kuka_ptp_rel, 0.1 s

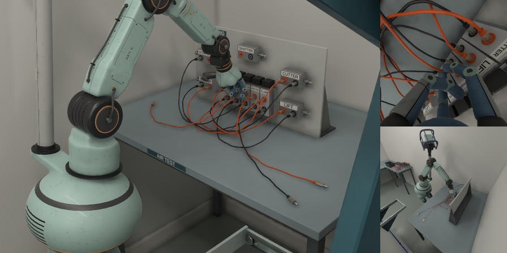R joints -3 23 102 -3 20 3, 586 24 105, 44 1 -90, 90 3 44, 13, tips 0 28 100, 7 2 143, -8 2 143. Torso joints 249. Base. Camera -644 -1115 778, 59 68 -43, 74 -67 -4

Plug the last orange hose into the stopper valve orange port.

GRIP(12.1)
